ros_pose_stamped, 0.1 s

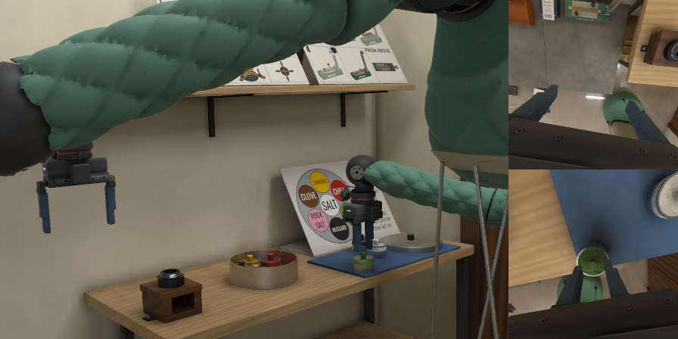R 721 -222 897, 0 0 -100, 13 -99 0, 34. L 630 563 1084, 0 0 -100, 0 -100 0, 110. Base. Camera -499 846 1295, 85 -51 -11, -52 -86 -4
right_pose: {position: {x: 0.7206, y: -0.2222, z: 0.8966}, orientation: {x: 0.998, y: 0.064, z: 0.001, w: 0.000}}
right_gripper: {position: 0.0340}
left_pose: {position: {x: 0.6299, y: 0.5626, z: 1.0840}, orientation: {x: 1.000, y: 0.000, z: -0.001, w: 0.001}}
left_gripper: {position: 0.1100}
base: {forward: 0.0000, left: 0.0000, turn_left: 0.000}

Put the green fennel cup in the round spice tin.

right_pose: {position: {x: 0.7210, y: -0.2219, z: 0.8857}, orientation: {x: 0.998, y: 0.065, z: 0.001, w: 0.001}}
left_pose: {position: {x: 0.6300, y: 0.5626, z: 1.0839}, orientation: {x: 1.000, y: 0.000, z: -0.002, w: 0.000}}
base: {forward: 0.0000, left: 0.0001, turn_left: 0.000}
